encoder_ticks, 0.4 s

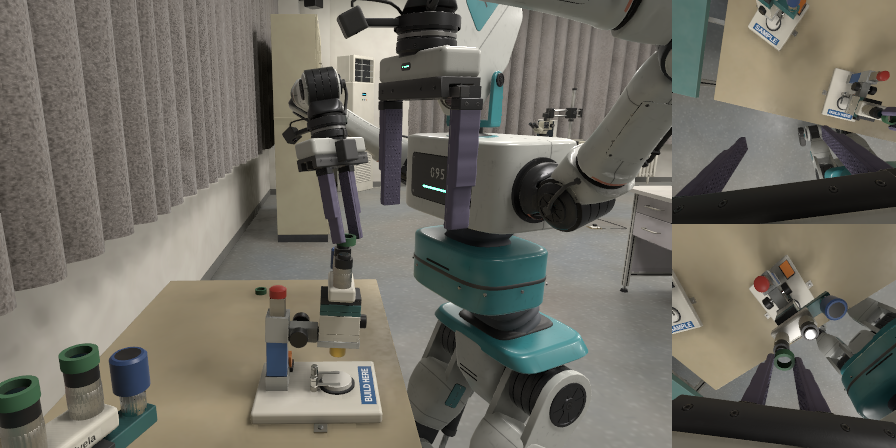R joints 122 13 -95 91 -51 79 143, 374 64 1074, -8 25 -96, -92 -40 -2, 33. L joints -17 136 38 89 134 -101 26, 401 331 1178, 0 0 -100, 0 -100 0, 128. Torso joints 322. Base. Camera 694 785 1284, -37 -90 -24, -92 38 0
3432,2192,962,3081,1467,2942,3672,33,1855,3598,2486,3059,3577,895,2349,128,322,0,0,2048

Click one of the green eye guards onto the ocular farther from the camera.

3424,2183,956,3076,1456,2927,3672,0,1855,3597,2486,3059,3577,895,2349,128,322,0,0,2048
